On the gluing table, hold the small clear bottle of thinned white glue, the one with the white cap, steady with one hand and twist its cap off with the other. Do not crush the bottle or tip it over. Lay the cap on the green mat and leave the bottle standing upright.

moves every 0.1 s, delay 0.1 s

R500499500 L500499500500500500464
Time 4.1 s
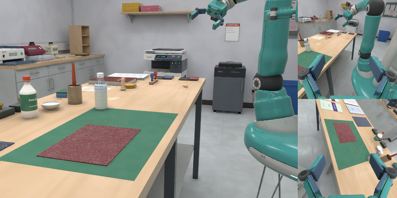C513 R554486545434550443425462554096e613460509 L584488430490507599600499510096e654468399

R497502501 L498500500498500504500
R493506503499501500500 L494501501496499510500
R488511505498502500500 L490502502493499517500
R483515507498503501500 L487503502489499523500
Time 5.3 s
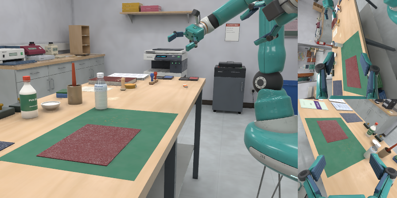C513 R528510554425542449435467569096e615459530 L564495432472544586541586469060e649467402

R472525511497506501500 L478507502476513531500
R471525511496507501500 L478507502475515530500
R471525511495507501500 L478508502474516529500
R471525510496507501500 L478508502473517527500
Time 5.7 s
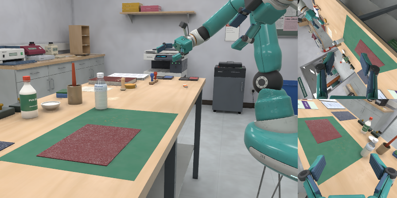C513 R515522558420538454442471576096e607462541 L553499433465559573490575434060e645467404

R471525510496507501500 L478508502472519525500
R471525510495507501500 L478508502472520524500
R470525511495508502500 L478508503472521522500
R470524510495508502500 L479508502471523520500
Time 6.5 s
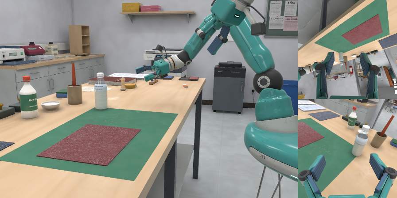C513 R490544565411530466460481590096e585474559 L535507434456580539421486440060e632469412

R470523507493511502500 L479509502470526511500
R471522507494511503500 L480509502471525508500
R475519506494511502500 L482508501474523506500
R479515504494510502500 L484507501477521504500
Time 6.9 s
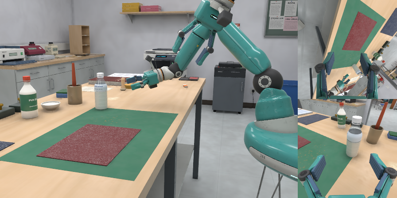C513 R475556568406524478475491597096e573484563 L524512435453587516412454496060e623471419

R484510503495508502500 L487505501480517502500
R487507502496506501500 L489504501484514501500
R491505501497505501500 L492503501488511501500
R494503500498504501500 L495501501491508501500
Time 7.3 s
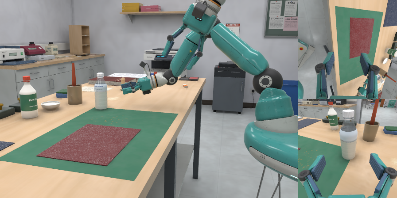C513 R468561569403522487486498599096e566490563 L518514435454589503416455531060e616475424

L497500500495504500500
R500499501499501500500
L500499500500500500500
L501499500
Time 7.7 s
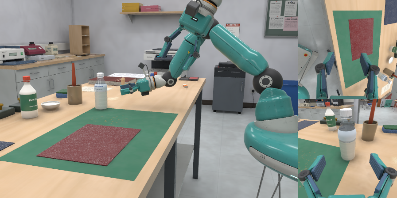C513 R467562569403521490489500599096e565491563 L517515436454589500418457539060e614476426

hold
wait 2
R500497500 L501498500
hold
L501498501
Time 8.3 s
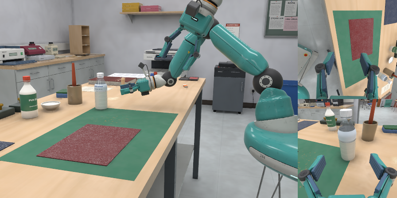C513 R467561569403521490489500599096e565491563 L517515435453589500418457539060e614476425

R501499501
hold
R499500500
R490502499
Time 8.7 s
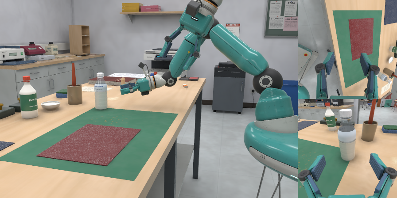C513 R467561569403521490489500599096e565491563 L517515436453589500418457539060e614476426

R481505498
R473508497 L500499500
R470509497
R470507497
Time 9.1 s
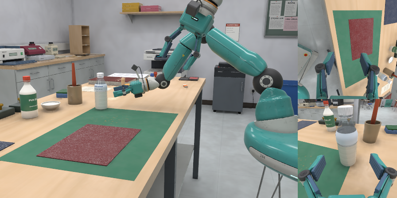C513 R457565568403521489489500599096e560496562 L517515436453588500418457539060e614476426

R472505497
R477504498
R481502498501500500500
R486500499
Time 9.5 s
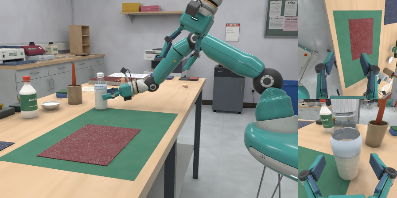C513 R446568567403521489489500599096e553504561 L517515436453589500418457539060e614476426

R491499500
R496499500
hold
hold
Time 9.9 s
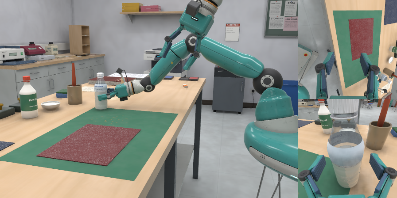C513 R442568567403521490489500599096e551507560 L517515436453589500418457539060e614476426

R501499500500500500460
R501499500500500500460
R501498500500500500460
R501498500500500500460
R500499500500500500464
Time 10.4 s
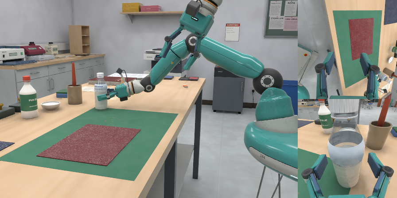C513 R442568566403521490489500599084e551507560 L517515436454589500418457539060e614476426

R500499501
hold
hold
hold
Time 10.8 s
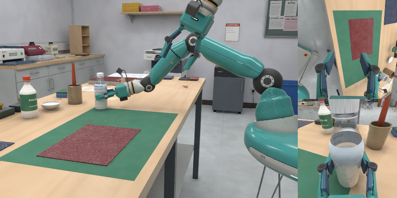C513 R442568566403521489489500599054e551507560 L517515436453589500418457539060e614476426

R501495500 L501499500499501501500
R501490500500500500496 L501499500499502501500
R505485497 L502499500499503500500
R512483493500499501500 L503500499499503500500
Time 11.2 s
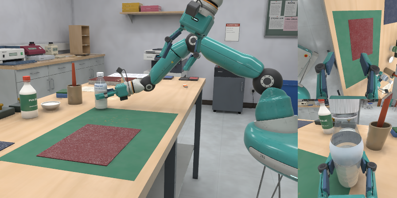C513 R442567567403521490489500599052e551506560 L517515436453588500419457540060e615475425

R519484488501494502500 L503501499498504501500
R524487484502489503500 L503501499498505501500
R531491479503486503500 L503501499498506501500
R537493472503484503500 L503502499498506501500
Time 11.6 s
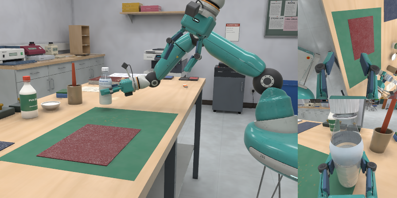C513 R450561562404519482481498598052e556499560 L518516435452588501422457546060e616475424

R539494467502485503500 L504502498498505500500
R539495464502487503500 L504501499497505501500
R538496463502488502500 L503501499497506501500
R537497462502488502500 L503501499498506501500
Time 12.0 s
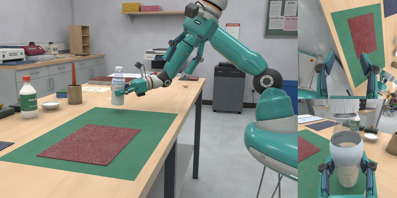C513 R466559548409516463461493592052e562492560 L519517434452587502427458554060e618473423

R535497460502489502500 L503501499498506501500
R533497459502490502500 L503501499498506501500
R531497458502490502500 L502501499498505501500
R530498457501490502500 L503502499497505500500
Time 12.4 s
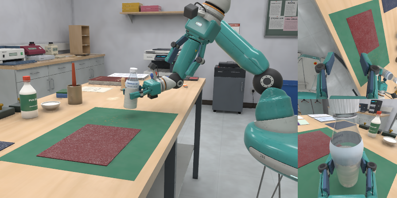C513 R482558531415515450448488585052e566486558 L520518434451587503433459562060e620473422

R528498456501491502500 L503502499497506500500
R526498454502491502500 L502501499498506501500
R524498453502491502500 L502501498498505501500
R522498453501492502500 L503501499497505501500
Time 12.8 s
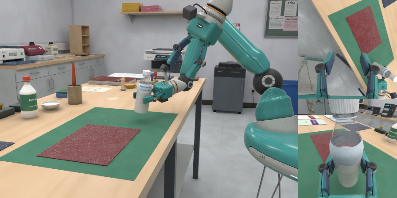C513 R494558511422514439437485577052e567483554 L521520433450587504439462569060e621472421

R519498452501492501500 L503501500497505501500
R517497452501492501500 L503500499498506501500
R514498451501492502500 L503501499498506501500
R512498450502492502500 L502502499497505501500
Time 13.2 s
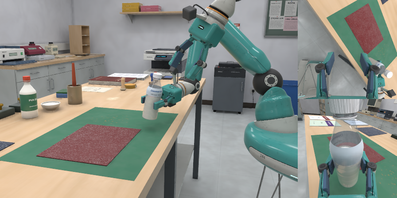C513 R502557490429514431429482568052e564482547 L522521433449586505446464576060e623471420

R509498450502493501500 L502501499497505501500
R506498450501493501500 L503501499498506501500
R503497449501493502500 L503500499498506501500
R500497450501493502500 L502500499498505501500
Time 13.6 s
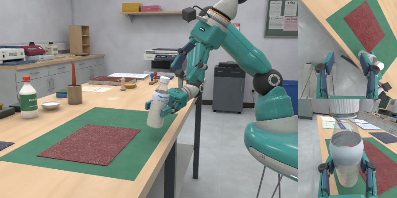C513 R506557470436514424423479561052e559483536 L523522432449586506452466581060e624471419

R498498452501493501500 L502501500498504501500
R496498455501494501500 L502501500498504501500
R494497461501495501500 L502500500498504500500
R493497467501496501500 L502499500498503500500
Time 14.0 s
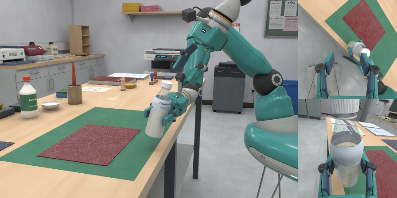C513 R505557445445515418417476551052e555485523 L523523432448585507459468586060e625470418

R494497475501497501500 L501499500499502501500
R495498482500497501500
R496498490 L501499500500501500500
hold
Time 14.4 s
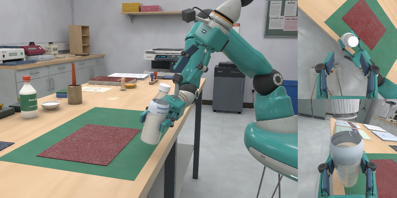C513 R503557433450515415415474546052e553488516 L524523432447585507463469587060e625470418

hold
hold
hold
R500505500 L494502500499502497492
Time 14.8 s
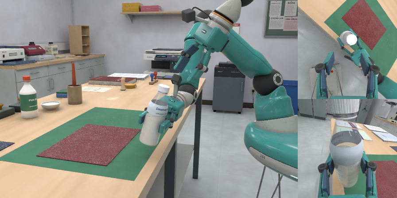C513 R502557432450515415415474546052e553488515 L524523432448585508463469588060e625470418

R500512500 L487506500498504494500
R500516501501500500500 L482511500497505492500
R500515501 L481513501497506490500
R501510500 L484514501497507489500
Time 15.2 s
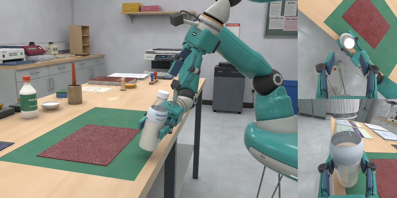C513 R502562432450515415415474546052e550491514 L518526432455589508465475590054e616475420

R500506500 L487515501496507489500
L491515501497506491500
R501499501 L494513501498505493500
L495512501498503496500
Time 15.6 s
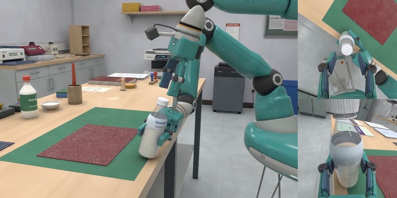C513 R502566432450515415415474545052e548494513 L512533432471596507472484595052e600489425

L496513501499501499500
L497510501
L499505501
hold
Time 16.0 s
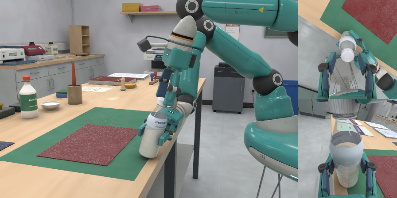C513 R502566432450515415415474545052e548494513 L510539432475597507474487596052e596495426

hold
hold
hold
hold
